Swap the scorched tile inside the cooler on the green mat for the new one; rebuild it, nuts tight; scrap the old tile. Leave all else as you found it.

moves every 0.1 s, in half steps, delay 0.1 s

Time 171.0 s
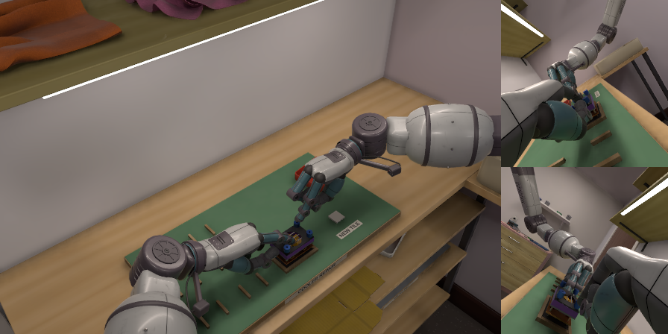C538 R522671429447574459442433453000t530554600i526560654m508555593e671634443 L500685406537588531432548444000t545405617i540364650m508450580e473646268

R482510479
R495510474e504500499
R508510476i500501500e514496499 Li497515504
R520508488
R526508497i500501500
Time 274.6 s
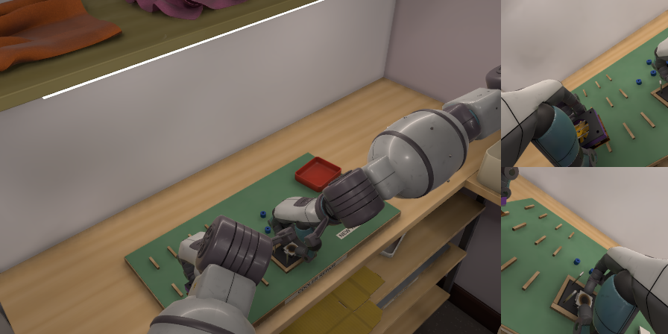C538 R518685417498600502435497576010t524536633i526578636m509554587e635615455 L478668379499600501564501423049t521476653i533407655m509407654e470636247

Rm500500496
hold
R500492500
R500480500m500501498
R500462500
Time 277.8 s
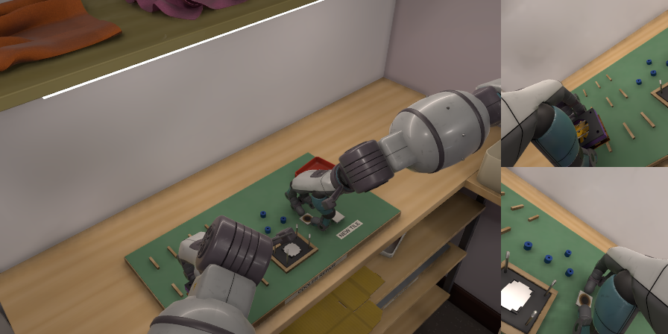C538 R529688442498600503435497576012t524534633i526579636m509555581e655609458 L478668379499600501564501423049t521476653i533407655m509407654e470636246

Rt500494500i499507500m500499506
Rt500497500m500500507
Rm500500507
hold
Rm500500503
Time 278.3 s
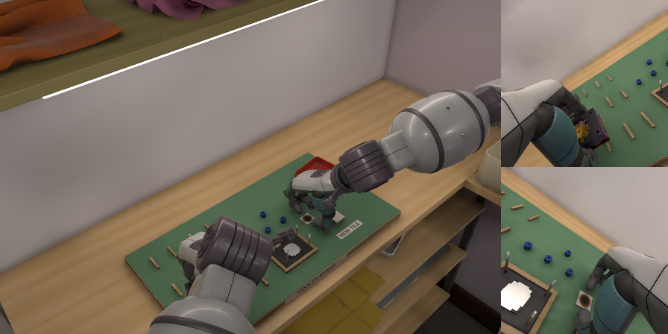C538 R529688442498600503435497576021t524529633i525587636m509554591e655609458 L478668379499600501564501423049t521476653i533407655m509407654e470636246

hold
hold
R500482500
R504468499
R512464500
R526476497
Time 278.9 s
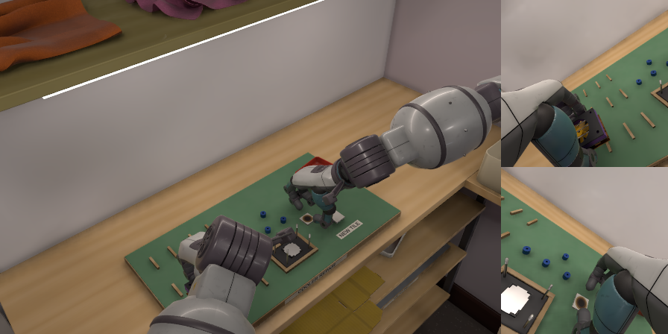C538 R529684443498600503436496576021t524529633i525587636m509554593e655608458 L478668379499600501564501423049t521476653i533407655m509407654e470636246

R544484497e541482500
R558490497e555482499
R569494497e566482495
R566496495e566486493
R544494497
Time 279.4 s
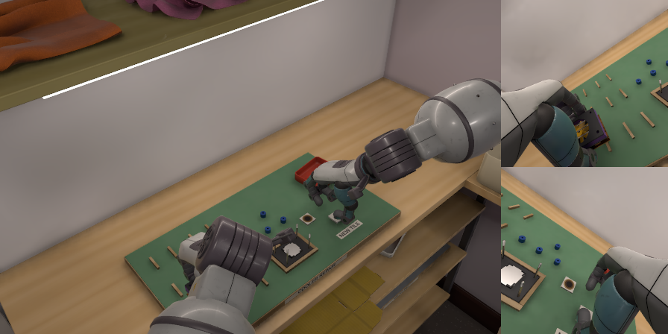C538 R542681442498600503435496576021t524529633i525587636m509554593e666604458 L478668379500600501564501423049t521476653i533407655m509407654e470637246

hold
R500502500
hold
hold
hold
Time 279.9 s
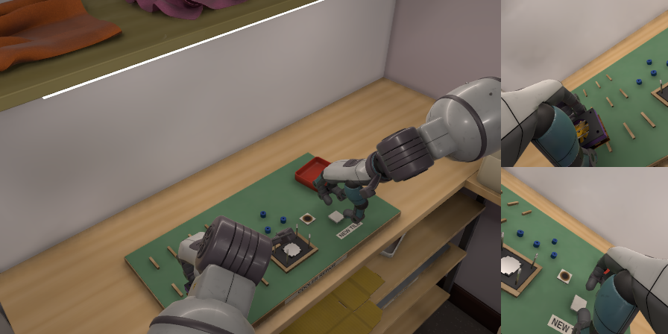C538 R546680442498600503435497576021t524529633i525587636m509554593e672602457 L478668379499600501564501423049t521476653i533407655m509407654e470636246

R502514500
R500528500
R500532500500502500500
R498522500
R500512500
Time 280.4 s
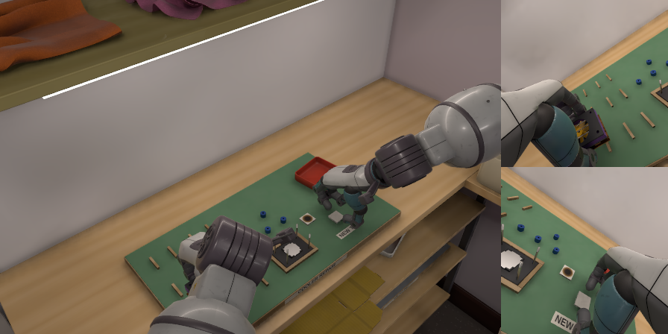C538 R546685442498600503436497577021t524529633i525587636m509554593e672605457 L478668379499600501564501423049t521476653i533407655m509407654e470636246

hold
hold
Rt500502500i500498499
Rt500505500i501495500
Ri501495500
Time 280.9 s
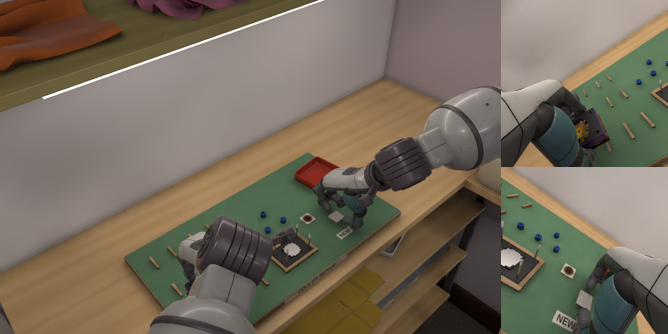C538 R546686442498600503436497577020t524530633i525586635m509554593e671606456 L478668379499600501564501423049t521476653i533407655m509407654e470636246

Ri501495500
Rt500502500i500495500
Ri500495500
Rt500502500i501495500
Rt500503500i501495500
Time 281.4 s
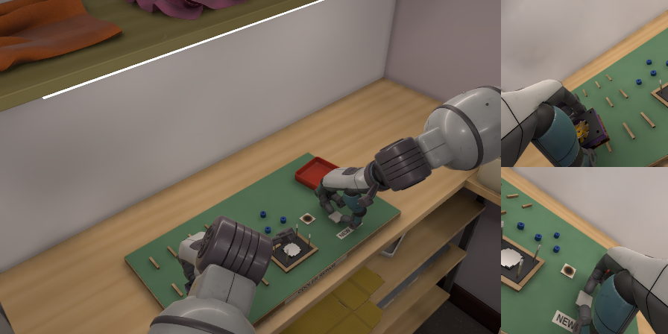C538 R546686442498600503436497577011t524535633i526578635m509554593e671606456 L478668379499600501564501423049t521476653i533407655m509407654e470636246

Rt500499500i500499500
Rt500502499i500498499m500500498
Rt500503498i500497497m500499496
Rt500505498i500496498
Ri501495498m500500496 Lt502488498m500504500
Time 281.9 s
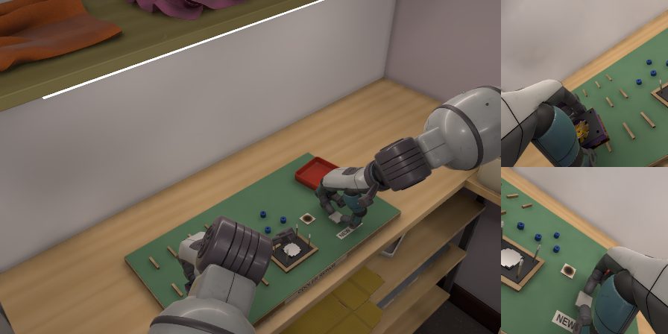C538 R546686442498600503436497577010t524535633i526577635m509554590e671606456 L478668379499600501564501423049t521476653i533407655m509407654e470636246

Rm500500496
Rt500503499m500500496
Rm500500496
R500496500
R500486500m500501497
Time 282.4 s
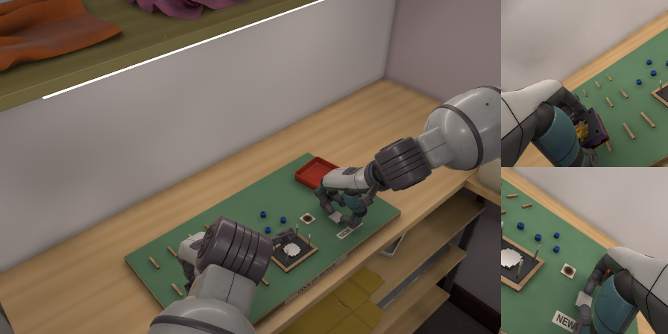C538 R546686442498600503436497577010t524535634i527577636m509554584e671606456 L478668379499600501564501423049t522476653i533407655m509407655e470636246

R500470500e501482506
R500452500e502474508
R498444498e502472508
R498444498e501476506
R493456493e493484505
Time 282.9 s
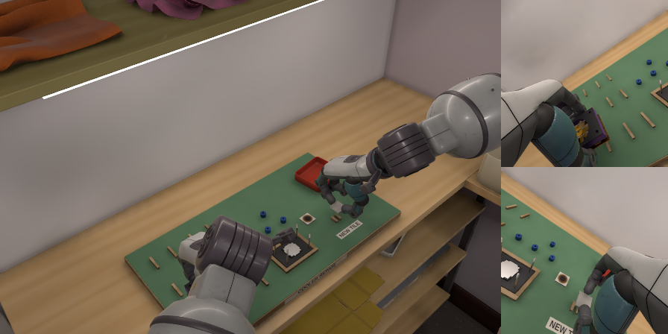C538 R546676442498600503436496577010t524535634i527577636m509555582e672601458 L478667379499600501564501423049t522476653i533407655m509407655e470637247

R483472485e479494506
R466486472e456506506
R451496459e436516506
R436500445500498500500e416522506
R424500433e399526503
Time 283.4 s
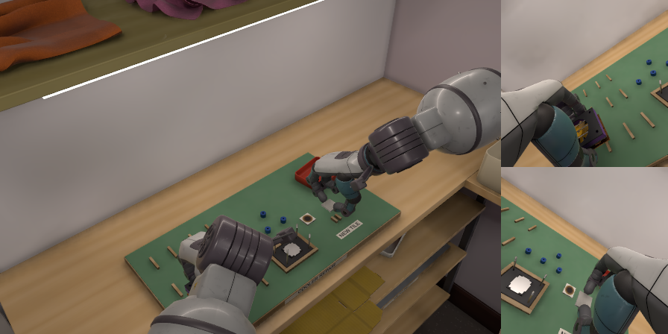C538 R538671435498600503436497577010t524535634i527577636m509555582e665601459 L478668379499600501564501423049t522476653i533407655m509407655e470636247

R421500432e392528499
R426498435500498500500e399524493
R441504448e419520491
R456504462e439516491
R473516477e462516491
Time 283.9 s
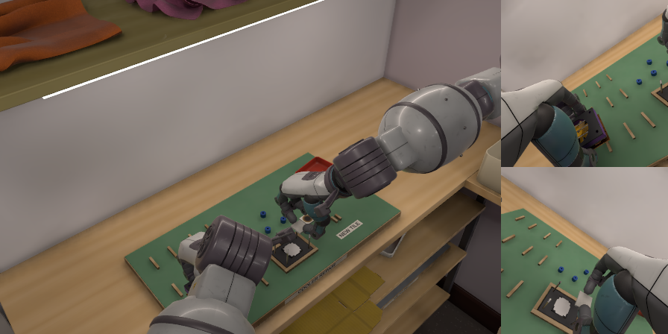C538 R521671420498600503435497576010t524535634i527577636m509555582e640607459 L478668379499600501564501423049t522476653i533407655m509407655e470636247

R487530486e482518491
R495542495e494522491
R500550498e500524492
R500544500
R502532500
